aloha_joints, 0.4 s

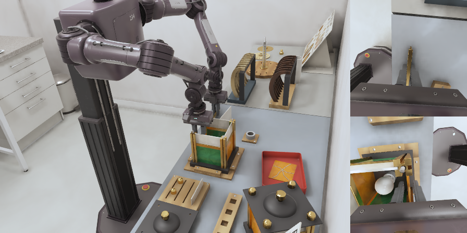R joints 89 7 -123 95 -57 -4 89, 387 0 107, 0 1 -100, -100 1 0, 22. L joints 71 64 -122 99 -42 -15 30, 345 339 13, 0 -1 -100, 100 -2 0, 8. Torso joints 823. Base. Camera 805 -986 882, -40 75 -53, 91 40 -11
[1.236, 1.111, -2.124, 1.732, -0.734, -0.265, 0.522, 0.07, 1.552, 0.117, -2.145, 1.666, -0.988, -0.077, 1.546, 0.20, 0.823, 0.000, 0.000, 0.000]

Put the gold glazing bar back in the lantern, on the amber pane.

[1.235, 1.111, -2.124, 1.732, -0.733, -0.265, 0.522, 0.00, 1.567, 0.124, -2.132, 1.684, -1.001, -0.071, 1.553, 0.20, 0.823, 0.000, 0.000, 0.000]
